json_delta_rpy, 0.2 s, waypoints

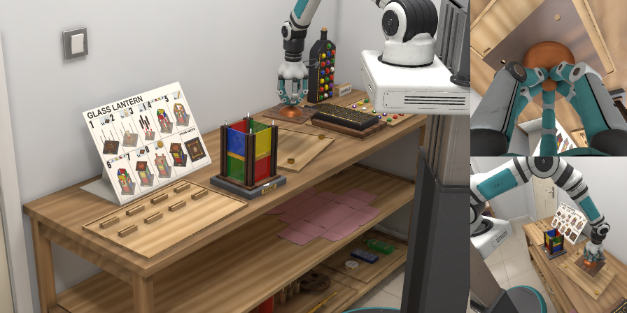R 334 -538 181, 0 -1 -100, 45 89 -1, 14, tips 0 -14 145, 15 -5 146, 9 13 146, -9 12 145, -14 -4 145. Base. Camera 449 1872 988, 3 -92 -39, -100 -4 1

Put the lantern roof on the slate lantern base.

{"arm": {"position": {"x": 16.4, "y": 33.8, "z": 42.0}, "rotation": {"roll": 0.6, "pitch": 0.1, "yaw": -1.5}, "grip": 0.18, "thumb": {"thumb_x": 0.0, "thumb_y": 28.9, "thumb_z": -21.9}, "index": {"index_x": -38.9, "index_y": 13.0, "index_z": -37.9}, "middle": {"middle_x": -24.0, "middle_y": -34.0, "middle_z": -37.9}, "ring": {"ring_x": 24.9, "ring_y": -32.9, "ring_z": -36.9}, "little": {"little_x": 36.8, "little_y": 12.1, "little_z": -34.9}}, "base": {"forward": 0.0, "left": -0.1, "turn_left": 0.0}}
